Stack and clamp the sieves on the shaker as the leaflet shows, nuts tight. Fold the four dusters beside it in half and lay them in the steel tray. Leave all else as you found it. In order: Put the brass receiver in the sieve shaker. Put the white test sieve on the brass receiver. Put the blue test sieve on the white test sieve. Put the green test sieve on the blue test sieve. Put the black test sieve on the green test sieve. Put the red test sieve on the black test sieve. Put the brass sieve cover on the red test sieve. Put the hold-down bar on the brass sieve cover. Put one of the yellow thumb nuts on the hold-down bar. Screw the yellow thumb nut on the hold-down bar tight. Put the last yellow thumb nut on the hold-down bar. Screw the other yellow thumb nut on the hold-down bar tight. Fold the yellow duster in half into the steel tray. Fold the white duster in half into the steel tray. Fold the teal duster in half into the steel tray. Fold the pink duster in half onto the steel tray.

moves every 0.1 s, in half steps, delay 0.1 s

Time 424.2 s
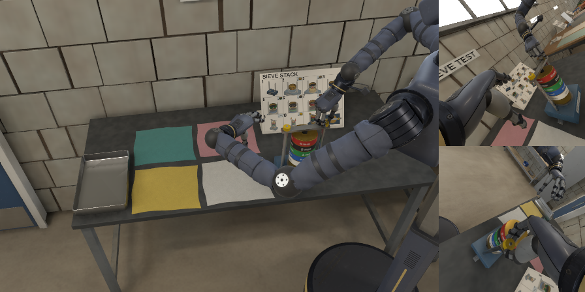C544 R598758553501600500413500451021t514525624i524560625m506561626r490542556l478541551e678676606 L524748529538582543446558439096t515512623i521394624m504394625r487393622l472396602e543718439

R503502500500552500500
R503500500501554499500
R503502500501554499500
R503502500500554500500
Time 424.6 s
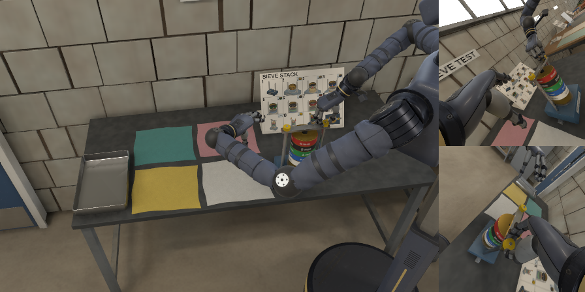C544 R598758553500600500401500489021t514525624i524561625m507562626r490542556l478541551e684687605 L524748529538582543446558439096t515512623i521394624m504394625r487393622l472396602e543718439

R503500500500554500500t505519495m499489495e488538487
R503500500501552499500
R503500500501552499500
R504500499501550499500
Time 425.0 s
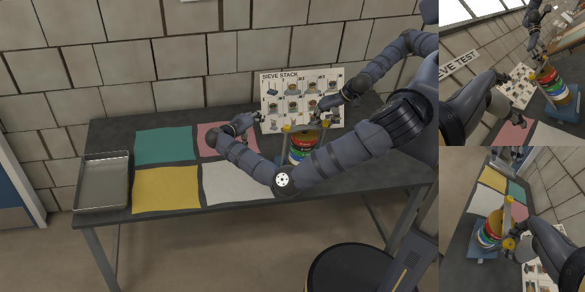C544 R598758554499600499406500533021t515525624i524561625m506561625r490542556l478541551e681698601 L524748529538582543446558439096t515512623i521394624m504394625r487393622l472396602e543718440

R503500497501544499500
R503500497501536499500e470524487
R503500497501528499500
R503500497500516497500
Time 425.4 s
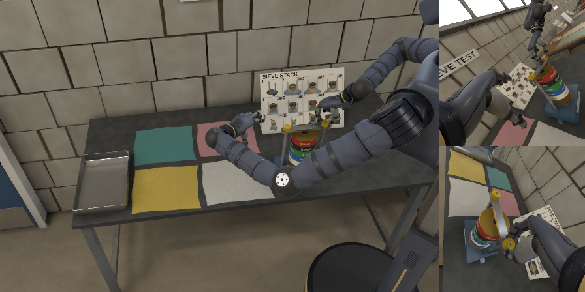C544 R598758554499600500417499556021t515525624i524561625m506561625r490542556l478541551e677703598 L524748529538582543446557439096t515512623i521394624m504394625r487393622l472396602e543718440

R503500497500506497500
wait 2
Rt501514497i499492498m500493497
Rt500504499i500498499m500498499
Rt500499500i500501500m500501500
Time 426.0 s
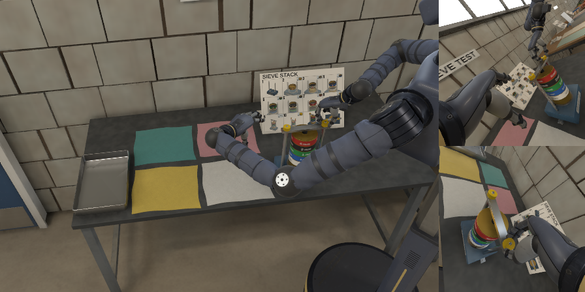C544 R598758554500600500420500561024t515524624i525563626m506563626r490542556l478541551e675704597 L524748529538582543446558439096t515512623i521394624m504394625r487393622l472396602e543718439

Rt500498500i500502500m500502500
Rt500496500i499503500m500503500
Rt500495500i500505500m500505500
Rt500490500i500515499m500515499r500499504l500499504
Rt500494500i500513499l500499503
Rt500497500i499509500m500509500r500498507l500498506
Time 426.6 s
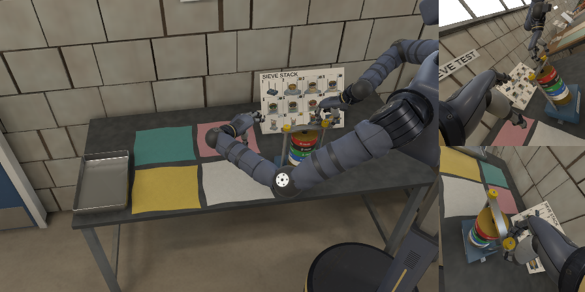C544 R599758554500600500420500560041t515517624i524573625m506573625r490542558l478541553e675705597 L524748529538582543446558439096t515512623i521394624m504394625r487393622l472396602e543718439

Rt500501500i499502500m500502500
Rm500499500r500499505l501499504
R504500499i500499500r500500502
R506498497500498500500r500500502l501500502
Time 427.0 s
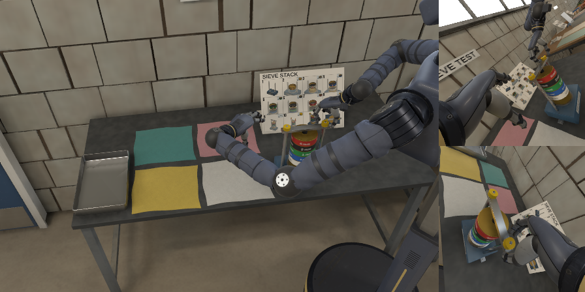C544 R599758554500600500420500560047t515516624i523578625m506578625r490540564l478539558e675705597 L524748529538582543446558439096t515512623i521394624m504394625r487393622l472396602e543718439

R504498499500486500500l500500501
R501500499500472500500
R500500500500458500500
R500500500500448500500e531460520
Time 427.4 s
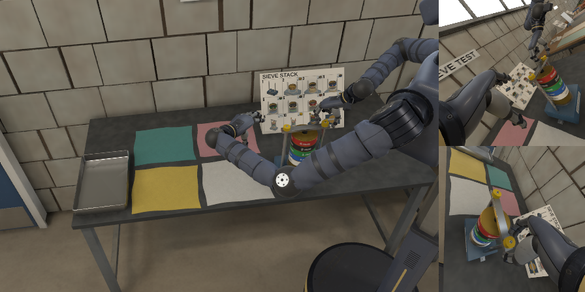C544 R599758553501600500412501548046t515516624i524577625m506577625r490540566l479539559e679701600 L524748529538582543446558439096t515512623i521394624m504394625r487393622l472396602e543718439

R501500501500436500500
R501498501499428501500
R500498500499426501500e519438521
R500500500499426501500
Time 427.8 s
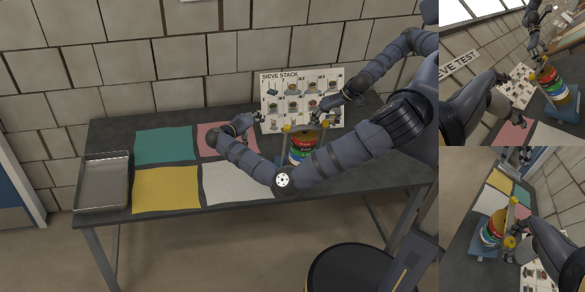C544 R600758553501600500400501499046t515516624i524577625m506577625r490540566l479539559e685689604 L524748529538582543446558439096t515512623i521394624m504394625r487393622l472396602e543718439

R500500500497428500500
R500498500499432499500
R499498501500438500500
R497498503499446501500
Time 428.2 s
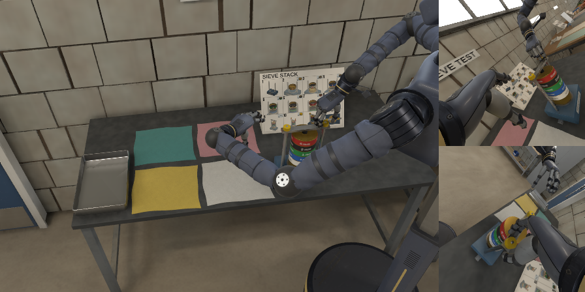C544 R600758553501600500414501448046t515516624i524577625m506577625r490540566l479539559e678675606 L524748529538582543446557439096t515512623i521394624m504394625r487393622l472396602e543718439

R497500503500448500500e475488499
R499500501500442500500e489528497
R503500497499434499500
R501498499499428501500
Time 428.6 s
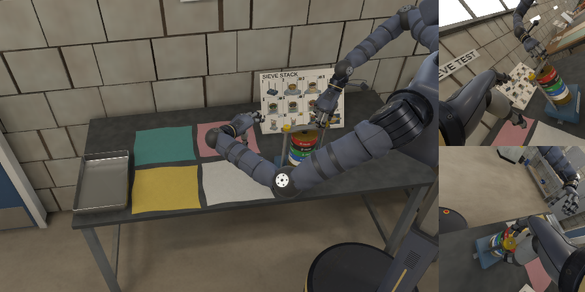C544 R599758554501600501443501418046t515516624i524577625m506577625r490540566l479539559e674677606 L524748529538582543446558439096t515512623i521394624m504394625r487393622l472396602e543718439

R499498499499426501500
R499500499500426500500
R499500499500426500500e440508484
R500500500500426500500
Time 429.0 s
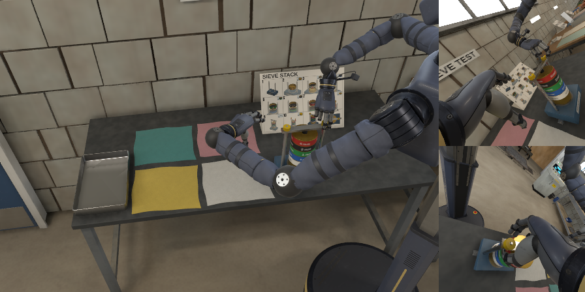C544 R599758553500600500496500400046t515516624i524577625m506577625r490540566l479539559e663681603 L524748529538582543446557439096t515512623i521394624m504394625r487393622l472396602e543718439

R500500500501426499500
R500500500501434499500e439500477
R500500500500446500500
R500500500500460500500
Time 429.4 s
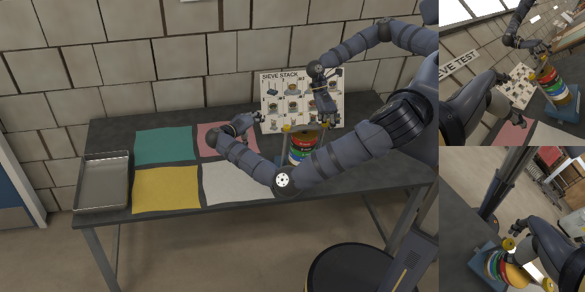C544 R599758553500600500547500412046t515516624i524577625m506577625r490540566l479539559e651682598 L524748529538582543446557439096t515512623i521394624m504394625r487393622l472396602e543718439

R501500499501474501500
R501500501501488501500
R501500501501496499500
hold
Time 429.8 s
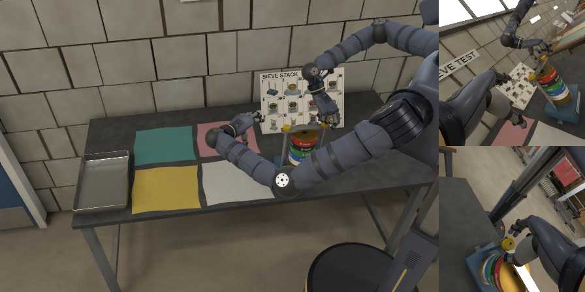C544 R599758553500600500561500421046t515516624i524577625m506577625r490540566l479539559e649682597 L524748529538582543446558439096t515512623i521394624m504394625r487393622l472396602e543718439

hold
Rt500502500i500498500m500498500
Rt500505500i500495500m500495500
hold
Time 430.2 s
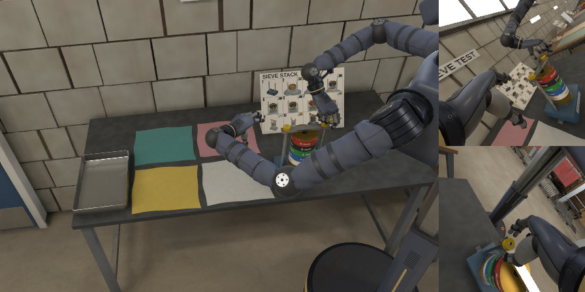C544 R599758553500600500561500421044t515517624i524576625m506576625r490540566l479539559e648682597 L524748529538582543446558439096t515512623i521394624m504394625r487393622l472396602e543718439

Rt500504500i500495500m500496500
Rt500504500i500495500m500496500
Ri500495500m500496500
Rt500504500i500495500m500496500
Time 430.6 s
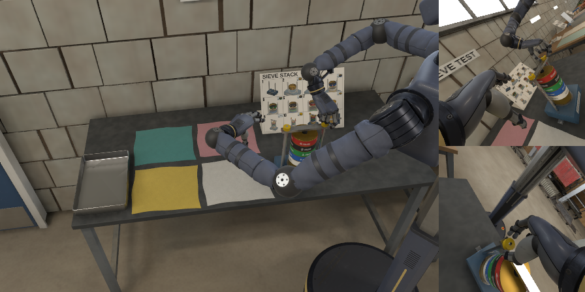C544 R599758553500600500561500421033t515522624i524570625m506571625r490540566l479539559e648682597 L524748529538582543446558439096t515512623i521394624m504394625r487393622l472396602e543718439

Rt500504500i500495500m500496500
Rt500499500i500495500m500496500
Rt500499500i500495500m500496500
Ri500495500m500496500
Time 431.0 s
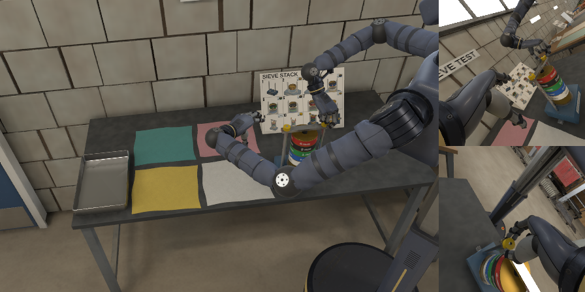C544 R599758554500600500561500421026t515523624i524564625m506566625r490540566l479539559e648682597 L524748529538582543446558439096t515512623i521394624m504394625r487393622l472396602e543718439

Ri500495500m500496500
Ri500499500m500496500
Rm500495500
Rt500508499i499496499m500498499
Rt501514497i499492498m500496498r500500497l500500498
Rt501516496i499491497m500495497l501500497
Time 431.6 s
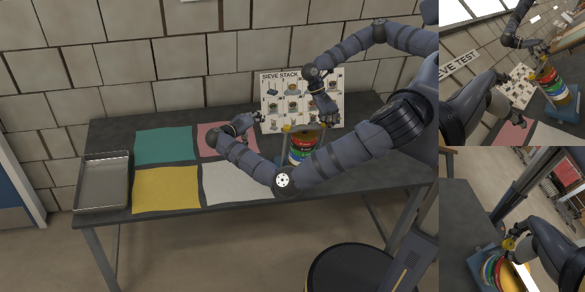C544 R600758553500600500561500421023t515523625i524561626m506562626r490540566l479539559e648682597 L524748529538582543446558439096t515512623i521394624m504394625r487393622l472396602e543718439

Rm500494497r500500497
Rt501515497i498491497m500493497r500500497l501501497
Rr500500497
R500500500l500500498
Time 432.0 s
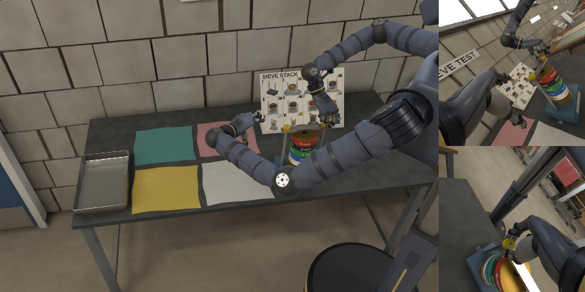C544 R599758553500600500561500421021t516525624i524560625m506562625r490540562l479540556e648682597 L524748529538582543446558439096t515512623i521394624m504394625r487393622l472396602e543718439

Rr500500497l500500498
hold
Rr500501497l500501498
R497502500
hold
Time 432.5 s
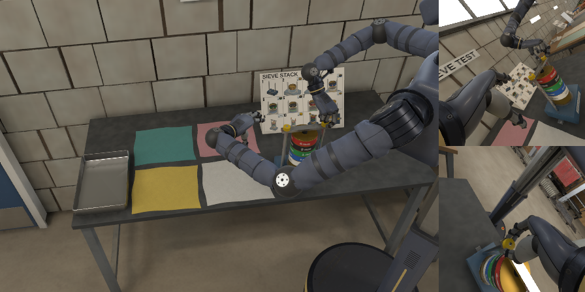C544 R599758553501600500561500421021t516525624i524560626m506562625r490541558l479540553e648682597 L524748529538582543446558439096t515512623i521394624m504394625r487393622l472396602e543718439

Rt500516496i498490497m499492497r499501499l500501499
Rt501518495i498489496m499491496
Rt501520494i498488496m499490496r500501499l500501499
R499502499499504501500r500501499
R499502499499512501500e507494505
R499500499500522500500r500501499
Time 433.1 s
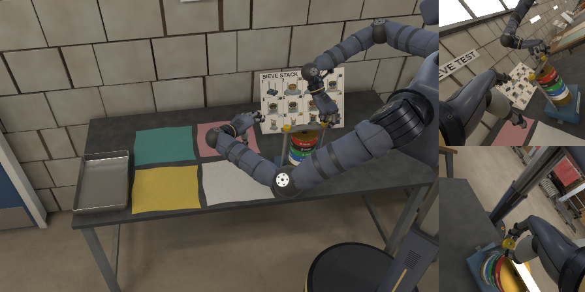C544 R599758553500600500559500419020t516525624i524560626m506562625r490542556l478542551e649681597 L524748529538582543446557439096t515512623i521394624m504394625r487393622l472396602e543718439

R499500499500530500500
R497502500500538500500
R497502500500546500500
R497500500500552500500
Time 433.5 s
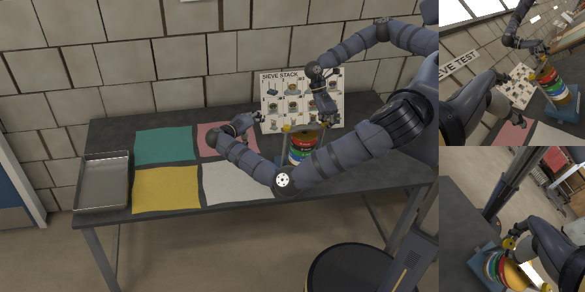C544 R599758553500600500537500407020t515526624i524560626m506562625r490543556l478542551e656682600 L524748529538582543446558439096t515512623i521394624m504394625r487393622l472396602e543718439

R497502500500554500500e544496517
R497502500499552501500
R497500500499552501500
R497500500500552500500e540490512
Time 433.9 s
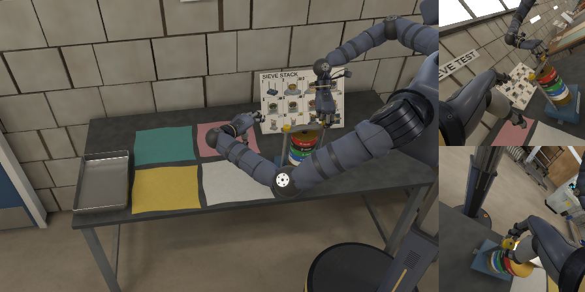C544 R599758553500600500498500400020t515525624i524560626m506562625r490543556l478542551e665681603 L524748529538582543446558439096t515512623i521394624m504394625r487393622l472396602e543718439

R497502500500552500500
R499502501500552500500
R499502501501552501500
R499502501501552501500e522472507
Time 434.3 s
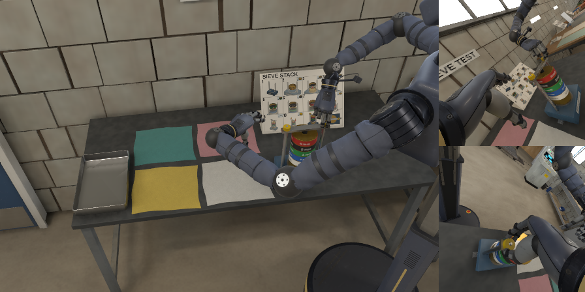C544 R599758553500600500459500409020t515525624i524560626m506562625r490543556l478542551e673678605 L524748529538582543446558439096t515512623i521394624m504394625r487393622l472396602e543718439

R500502503500552500500
R500502503500552500500
R499502501500552500500e515494502
R500502500499552499500e527526500
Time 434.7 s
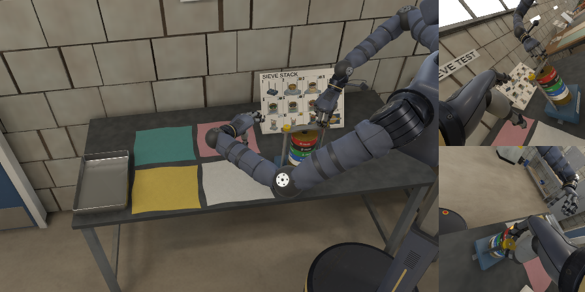C544 R599758553500600500427500432020t515525624i524560626m506562625r490543556l478542551e676673606 L524748529538582543446558439096t515512623i521394624m504394625r487393622l472396602e543718439

R501502501499554499500
R501502501500554500500
R501502501501554499500
R501502501501554499500
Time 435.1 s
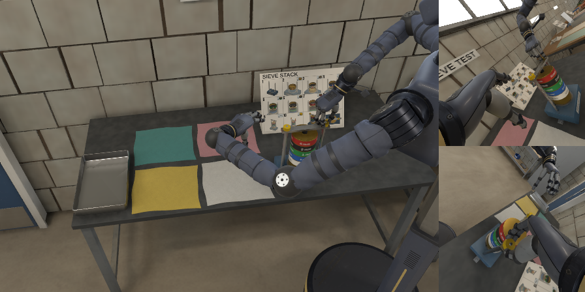C544 R598758553500600499406500466020t514525624i524559625m506562625r490543556l478542551e683684605 L524748529538582543446558439096t515512623i521394624m504394625r487393622l472396602e543718439

R501502501501554499500
R501502504500554500500
R503502503500554500500
R501502501501554499500e481538488
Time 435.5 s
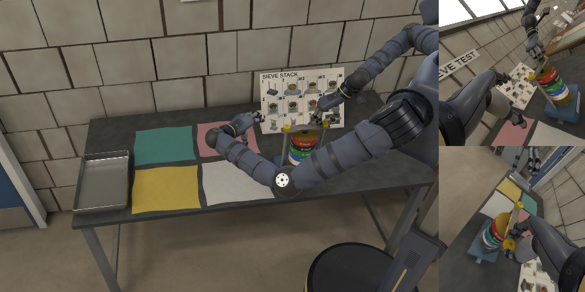C544 R598758553500600499400500506020t514525624i524559626m506562625r490543556l478542551e684694603 L524748529538582543446558439096t515512623i521394624m504394625r487393622l472396602e543718439

R501502501501552499500
R503502500501550499500t504520495
R503502500501546499500
R503502500501538499500
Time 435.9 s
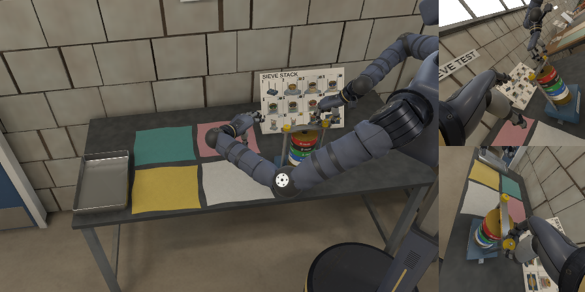C544 R598758554499600500410500544020t514525624i524559626m506562625r490543556l478542551e678702599 L524748529538582543446558439096t515512623i521394624m504394625r487393622l472396602e543718439

R503502500499530499500
R503502500499520499500e483508493
hold
R503502500501502499500
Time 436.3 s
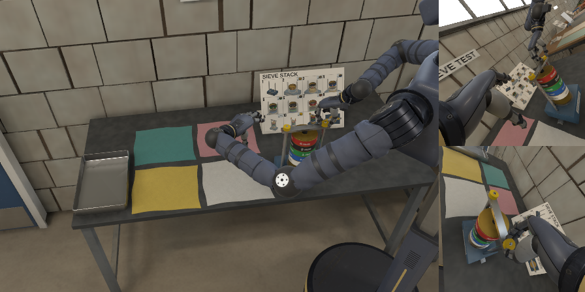C544 R598758554500600499420500560020t514525624i524559626m506562625r490543556l478542551e675705597 L524748529538582543446558439096t515512623i521394624m504394625r487393622l472396602e543718439

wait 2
Rt503513497i499493498m500494497
Rt500502500i500499500m500499500
Rt500499500i500501500m500501500
Rt500497500i499502500m500502500
Rt500497500i499503500m500503500
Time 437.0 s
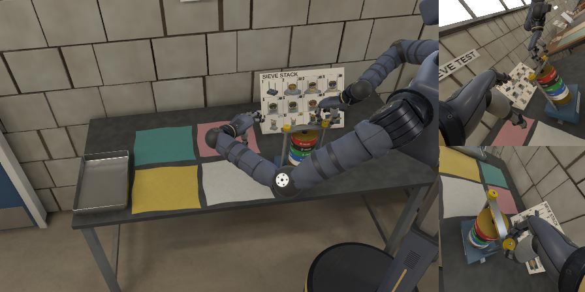C544 R598758554500600500421500561024t514524624i524561626m506564625r490543556l478542551e675705597 L524748529538582543446558439096t515512623i521394624m504394625r487393622l472396602e543718439

Rt500494500i500508500m500507500r500499501l500499501
Rt501490500i501518499m500513500r500497503l500500503
Rt501494500i500519499r500498506l500499504
Rt501498500i499517498l501497504
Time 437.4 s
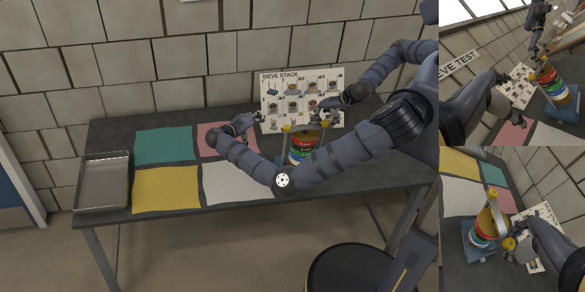C544 R599759554500600500420500561046t514515625i525577625m506575625r490540559l478541554e675705597 L524748529538582543446558439096t515512623i521394624m504394625r487393622l472396602e543718439

Ri499504500r500500503l501498504
R501500499i500497501r500500502l501499504
R504500496i500494501r500500502
R504500496500496500500r500500502
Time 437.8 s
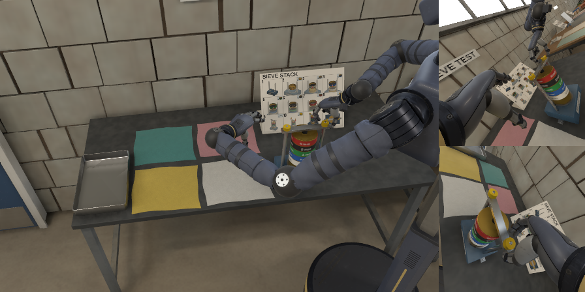C544 R599759553500600500420500561047t515516624i524579626m506578625r490540563l479539558e675705597 L524748529538582543446558439096t515512623i521394624m504394625r487393622l472396602e543718439

R503500497500484500500r500500502l500500501
R501500499500468500500r500500502
R500500497499454501500r500500502
R500500494499442501500i501497500
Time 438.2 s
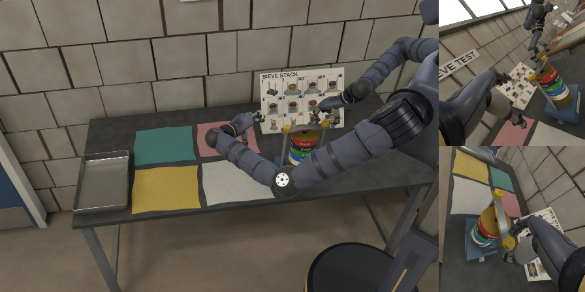C544 R599759554500600500409500542048t515516625i522580625m506578625r490540565l479539559e680701600 L524748529538582543446557439096t515512623i521394624m504394625r487393622l472396602e543718439

R499500490497430500500i502495500e530448521
R498498486497422500500i504495500e520438522
R500498479497418500500i505493500e506438519
R502498472496418498500i507493500m501500500e491438516
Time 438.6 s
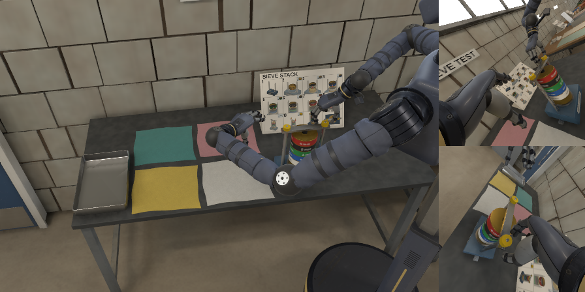C544 R599759558500600503400500491048t515516625i517580625m505578625r490540566l479539559e685688604 L524748530538582543446557438096t515512623i521394624m504394625r487393622l472396602e543718440

R505498463493422498500i508493500e472432514
R509498457493424498500i510493499m501500500
R514498450493430498500i511494499
R517502450495436497500e455462500
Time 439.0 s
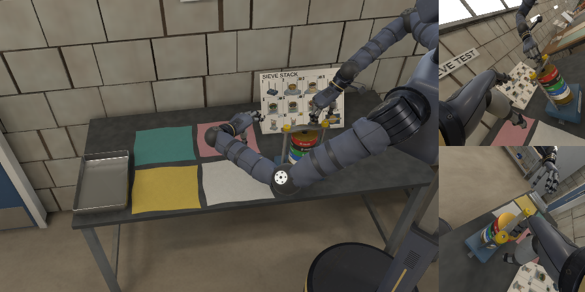C544 R599759554500600500418500443043t515516625i525573625m506576625r490540566l479539559e678674607 L524749530538582543446557438096t515512623i521394624m504394625r487393622l472396602e543718440

R502500490501442499500i502501501e479508497
R498502504499436499500i498504501e496546496
R501504510497430500500i497504501
R500502506497426500500i497503500 L500502508
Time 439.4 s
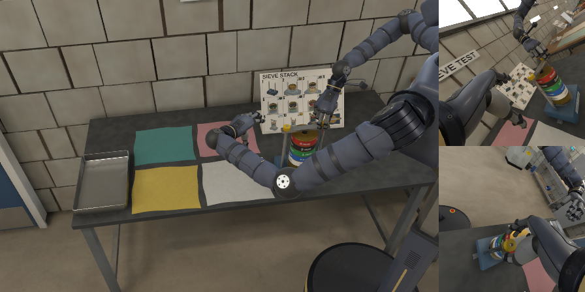C544 R599759554500600500453500412045t515516625i525575625m506577625r490540566l479539559e674679605 L524748529538582543446557438096t515512623i521394624m504394625r487393622l472396602e544718439

R499498496500424500500 L501500499
R499496490500432500500 L500498492
R499498496500446500500
R500500503500462500500e465498491
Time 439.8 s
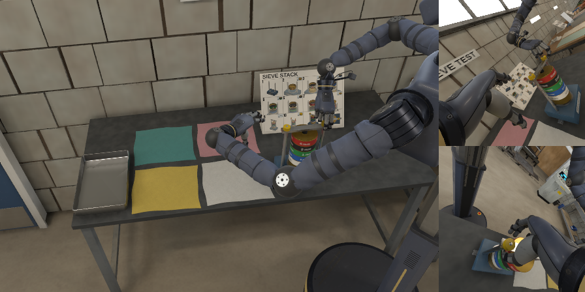C544 R599759553500600500501500400046t515516625i524577625m506577625r490540566l479539559e664684603 L524748528538582543446558439096t515512623i521394624m504394625r487393622l472396602e543718439

R501502504500474500500
hold
hold
hold
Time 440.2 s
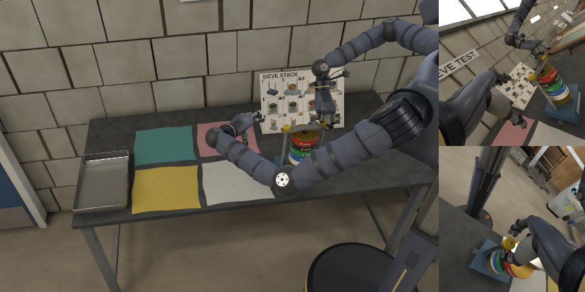C544 R599759553500600500513500401046t515516625i524577625m506577625r490540566l479539559e661683602 L524748529538582543446557439096t515512623i521394624m504394625r487393622l472396602e543718439

hold
hold
R499500501500498500500t500506500i500495500m500495500
hold
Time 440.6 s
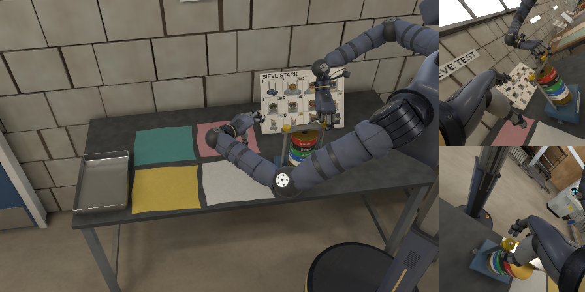C544 R599759553500600500513500401044t515517625i524576625m506577625r490540566l479539559e661683602 L524748529538582543446558439096t515512623i521394624m504394625r487393622l472396602e543718439

Ri500495500m500495500
Rt500505500i500495500m500495500
Rt500504500i500495500m500495500
Rt500504500i500495500m500495500
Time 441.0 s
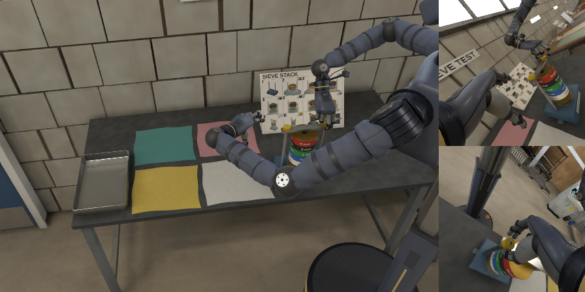C544 R599759553500600500514500401031t515523625i524569625m506570625r490540566l479539559e661683602 L524748529538582543446558439096t515512623i521394624m504394625r487393622l472396602e543718439

Rt500499500i500495500m500495500 L500500500
Rt500499500i500495500m500495500
R501500499i500495500m500495500
Ri500495500m500495500
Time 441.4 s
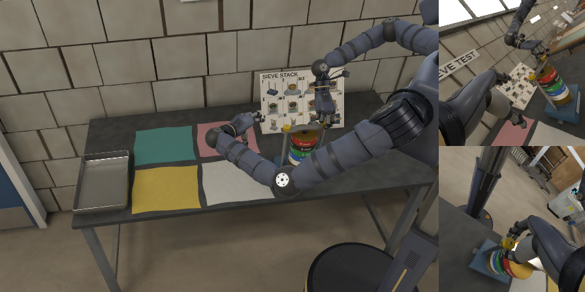C544 R599759553500600500514500401026t515523625i524563625m506564625r490540566l479539559e661683602 L524748529538582543446558439096t515512623i521394624m504394625r487393622l472396602e543718439

Ri500495500m500495500
Rt500507499i500498499m500498499
Rt502520495i499493497m500493496r500500498l500500498
Rt503532489i497487494m499487493r500500497l501500497
Rt504535487i497484494m499484492
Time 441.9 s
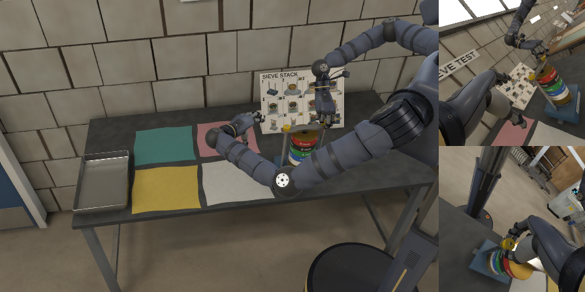C544 R599759553500600500514500401021t515525624i524561625m506562625r490540565l479539558e661683602 L524748529538582543446558439096t515512623i521394624m504394625r487393622l472396602e543718439

Ri497483494m499483492r500500497l501501497
Rr500500497
Ri497484494l500500498
Rt503533487r500500497l500500498
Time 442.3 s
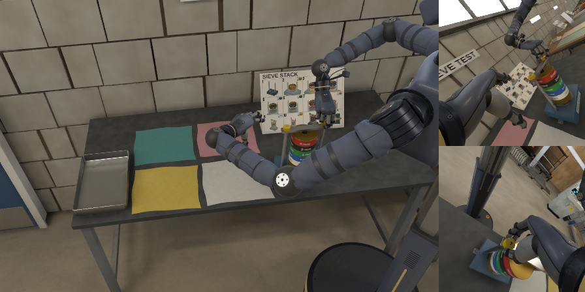C544 R599759553500600500514500401020t515526624i524560625m506562625r490540561l479540555e661683602 L524748529538582543446558439096t515512623i521394624m504394625r487393622l472396602e543718439

R500500500500504500500
R500500500500512500500r500501497l500501498
R500500500500520500500
R499500499500526500500
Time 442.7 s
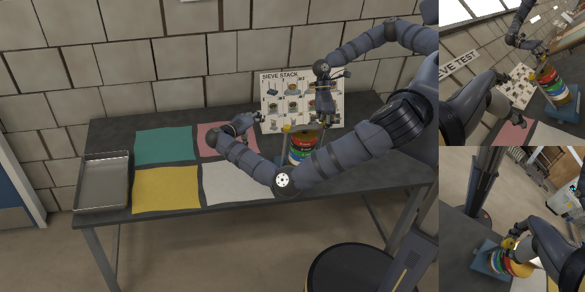C544 R599759553500600500506500400020t513526624i523560625m506562625r491541558l479540553e663683602 L524748529538582543446558439096t515512623i521394624m504394625r487393622l472396602e543718439

R497500500500530500500t505533487r499501499l500501499
R497500500500532500500
R497500500501534501500
R496500501501534501500t510533487m499481490r500501499l500501499e522488507
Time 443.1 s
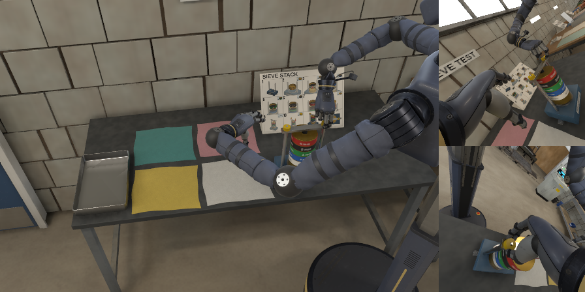C544 R600759553500600500482500402020t508526624i523559625m507564626r490541557l478541552e669683604 L524748529538582543446557439096t515512623i521394624m504394625r487393622l472396602e543718439

R496500501500534500500
R493500501500534500500t515533488i498487495m498479490r500501499
R494500503501534501500
R494500503501534501500t518534487r500501499
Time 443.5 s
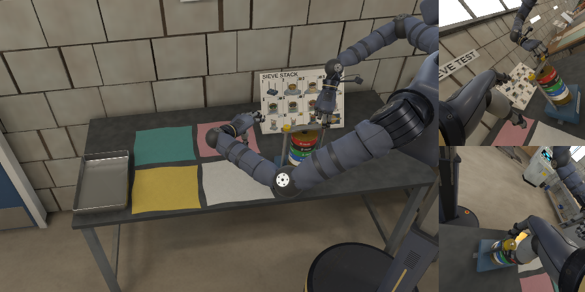C544 R600759553500600499460499409019t505527623i525557624m509565626r490542556l478542551e673681605 L524748529538582543446557439096t515512623i521394624m504394625r487393622l472396602e543718439

R493500504503534500500t519534487i497489495m496477489
R493500504503532500500t521534487m495476488
R493500504500526500500t522534486e505484503
R493498504t523534486m493475487
